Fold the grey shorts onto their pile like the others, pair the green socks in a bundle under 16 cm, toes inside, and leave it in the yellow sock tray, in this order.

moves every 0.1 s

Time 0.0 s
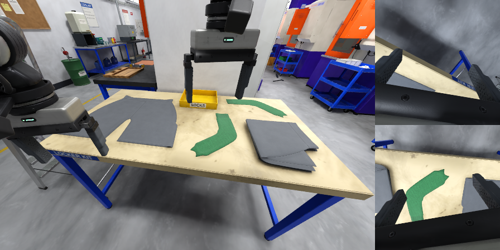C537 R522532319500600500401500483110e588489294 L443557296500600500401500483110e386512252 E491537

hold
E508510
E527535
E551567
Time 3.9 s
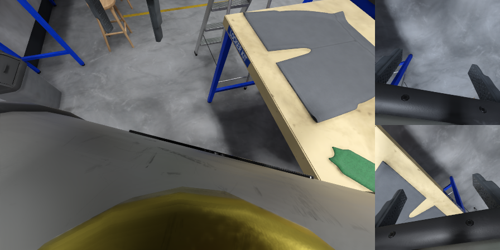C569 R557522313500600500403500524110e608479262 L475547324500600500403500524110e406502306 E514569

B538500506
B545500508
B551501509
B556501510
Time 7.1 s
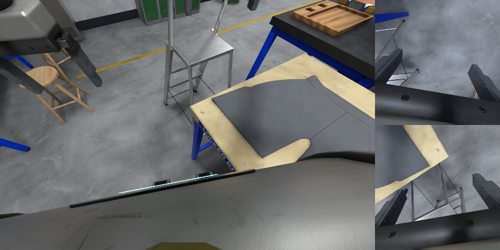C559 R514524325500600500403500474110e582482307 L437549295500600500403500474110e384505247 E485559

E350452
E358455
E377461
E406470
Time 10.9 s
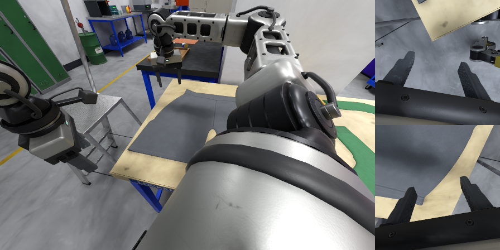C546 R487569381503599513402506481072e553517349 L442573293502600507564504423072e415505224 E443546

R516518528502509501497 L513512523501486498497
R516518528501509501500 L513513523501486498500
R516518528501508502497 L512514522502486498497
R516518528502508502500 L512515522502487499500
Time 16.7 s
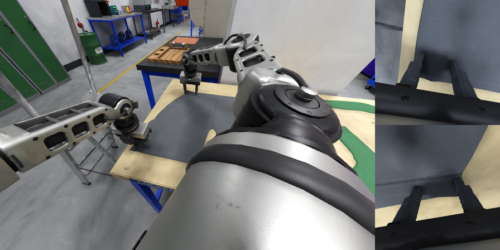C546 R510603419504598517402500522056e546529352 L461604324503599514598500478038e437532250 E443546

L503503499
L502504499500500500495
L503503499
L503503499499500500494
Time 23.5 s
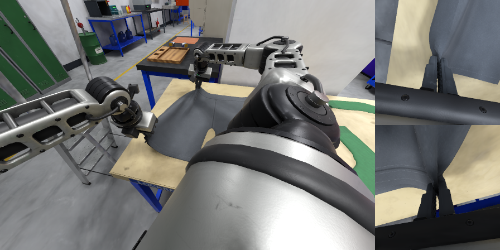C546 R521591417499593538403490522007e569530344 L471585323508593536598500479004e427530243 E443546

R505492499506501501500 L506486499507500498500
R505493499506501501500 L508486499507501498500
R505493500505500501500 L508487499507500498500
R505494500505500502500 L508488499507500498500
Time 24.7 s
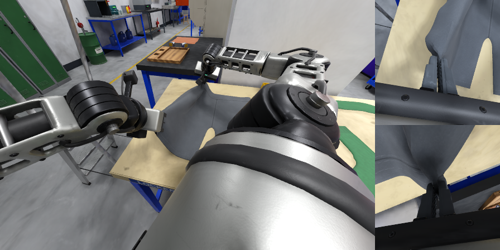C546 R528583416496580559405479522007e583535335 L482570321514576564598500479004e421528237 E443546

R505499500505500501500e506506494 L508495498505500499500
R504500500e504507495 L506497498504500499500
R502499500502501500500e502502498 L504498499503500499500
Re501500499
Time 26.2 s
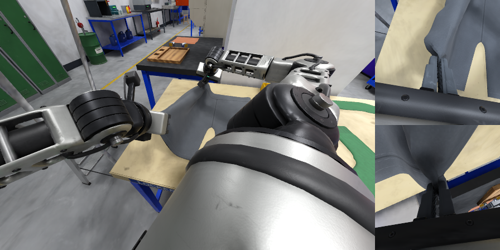C546 R529583416495577564405477521007e585537332 L485568321515571568598499479004e421529237 E443546

L500500501501501500500 B498500504
R503500502500501500500 L500500502 B496500507
R503500503 L498499503500501500500 B495500511
R504500503500502500500 L499499504500502500500 B494500514
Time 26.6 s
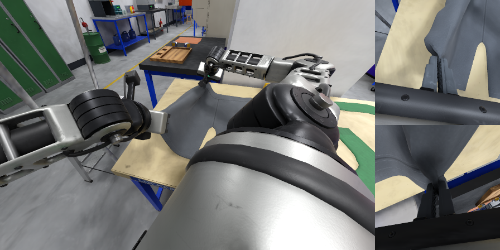C546 R530583417496577563405476522007e585537332 L484568322516571568597500477004e421530238 E443546

R506500503 L500499506500502500500 B492500516
R509500503501503500500 L501500507500502500500 B491500518
R514500503501503500500 L503499507500503500500 B491500520
R515500503500503500500 L503500508500504500500 B490500521
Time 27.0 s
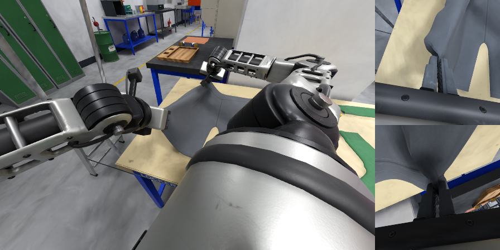C546 R535583418498577564406476526007e586537331 L485568325519571567596500473004e422530239 E443546

R516500503500504500500 L504500509500504500500 B489500522
R518499502500504500500 L506499508500504500500 B489499522
R519499502500504499500 L506499508500504500500 B490499522
R520501501500505499500 L506500509500504500500 B490500522
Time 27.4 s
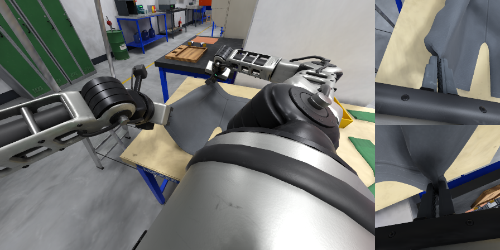C546 R543583419502577564408477531007e588538329 L487568329523572566594500467004e424530241 E443546

R521501500501505500500 L506500508501504500500 B491500521
R521499499501504500500 L508499507501504500500 B491500518
R520500500500504500500e506505492 L508500507500504500500 B492500516
R519500499500504500500e505506493 L508500506500504500500 B494500514
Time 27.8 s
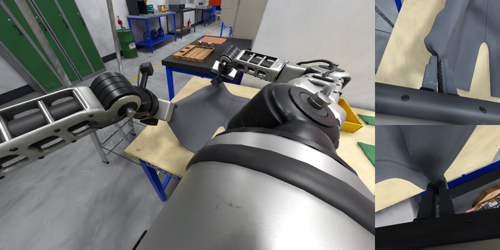C546 R551583419506577563410476537007e590539326 L491568332527571565592500461004e427530244 E443546

R517500499500503500500e505504493 L507499505500503500500 B495500511
R515500499500502499500e504503494 L507499504500502500500 B496500508
R514500499500502500500 L507499502500502500500 B498500505
R511500498500502500500 L505500501
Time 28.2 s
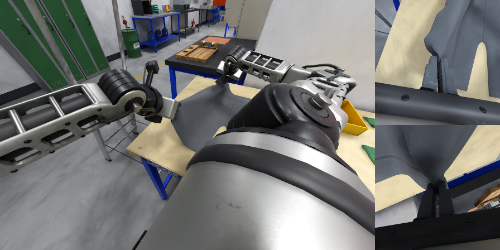C546 R558583418508577563412476540007e592541323 L494568334529571564591500458004e430531245 E443546

R509500499 L504500501500501499500
R507500499501501500500 L504500500
R505500499501501500500 L503500500500501500500
hold
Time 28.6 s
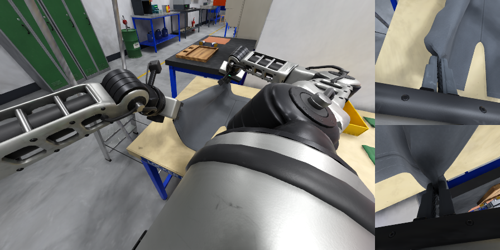C546 R560583418509577563412476541007e593541322 L495568334530571563590500457004e431531245 E443546

hold
R500500500 L500500500
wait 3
B496500500
B484500500
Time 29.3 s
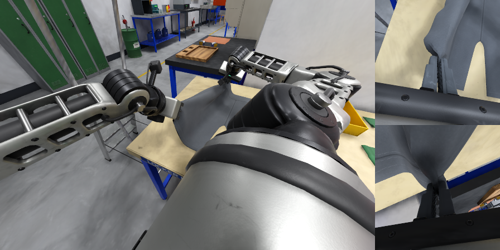C546 R560583417509577563412477542007e594541321 L496568334530571563590499457004e431531245 E443546

B468500500
B455500500
B446500500
B443500500
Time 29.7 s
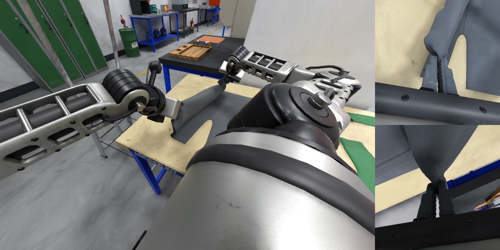C546 R560583418509577563412477542007e591541323 L496568334530571563590499457004e429531247 E443546

B445500500
B451500500
B462500500
B477500500
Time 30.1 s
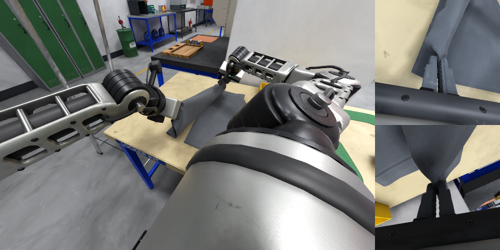C546 R560583418509577563412476541007e592541323 L495568334530571563590500457004e430531246 E443546

hold
hold
hold
hold
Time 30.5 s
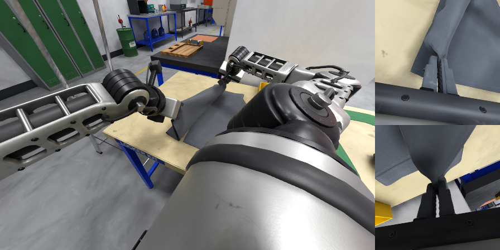C546 R560583418509577563412476541007e594541321 L496568334530571563590500457004e431531245 E443546

hold
hold
R500500500 L500500500
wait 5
R499500501 L499500500
R497500502 L497500501 B499500499
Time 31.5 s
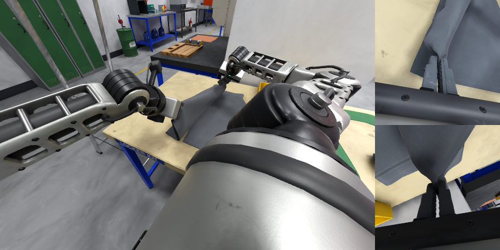C546 R560583418509577563412476541007e593541322 L496568334530571563590500457004e431531246 E443546

R495500502 L495500502 B497500498
R494500503 L494499502 B495500497
R492500504500499500500 L493499503 B493500496
R489500506 L491499504500499500500 B492500495
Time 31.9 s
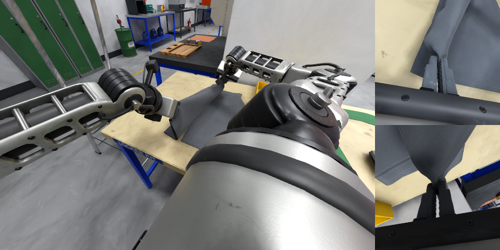C546 R557583419509577563412476541007e592540324 L493568336530571563590499457004e431531245 E443546

R487500507 L489500504 B490500494
R485500508500499500500 L487500505500499500500 B489500493
R482499508 L485500506500499500500 B487500492
R480500509500499500500 L483499506500499500500 B486500491
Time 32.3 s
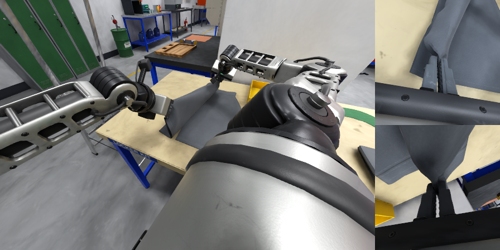C546 R551583422508577563411477540007e588538329 L488568338529571563591499459004e430532244 E443546

R478500510500499500500 L482499506500498500500 B485500491
R476500510500498500500 L481499506 B485500491
R474500511501498500500 L479500507500498500500 B484500491
R474500511501498500500 L479500507501498500500 B484500490
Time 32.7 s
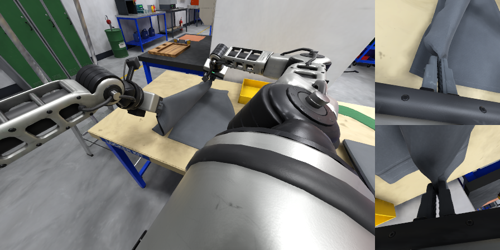C546 R540583427506577564410476538007e582534335 L479568341528572564592499461004e428532243 E443546

R474500510500498500500 L479499506501498500500 B484501490
R474499510500498500500 L479499506500498500500 B484501490
R473499510 L478500506500498500500 B484500490
R474500510500498500500 L479500506500498500500 B484500490
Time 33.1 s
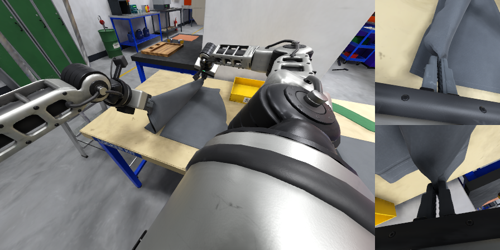C546 R529583431505577564409477535007e573531342 L470568344526571565593500464004e426533242 E443546

R474500510 L480500505500498500500 B485500491
R475499509501498500500 L480500504500498500500 B486500492
R475500508500498500500 L481500504500498500500 B487500492
R478501507500498500500 L483500503 B487500492
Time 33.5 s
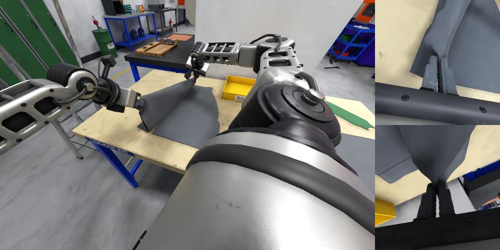C546 R517583435503577564408477533007e563529347 L461568346524571566594499467004e426534241 E443546

R480500506e482495506 L484499502500499500500 B489500493
R482499505501499500500e483493505 L486499502500498500500 B490500494
R483499504500499500500 L487500502 B492500495
R486500503500499500500 L489500501500499500500 B494500496
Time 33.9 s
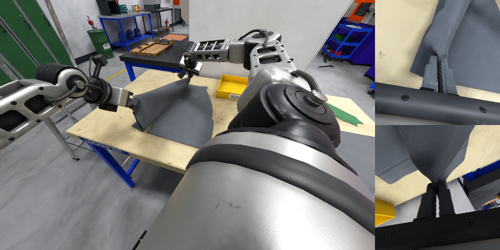C546 R509583437502577564408476531007e556526350 L455568347522572566595499469004e425534240 E443546

R489500503500499500500 L491500500 B495500497
R491500502500499500500 L494500499500499500500
R494500500 L496499499
R495500500500499500500 L497499499 B500500499
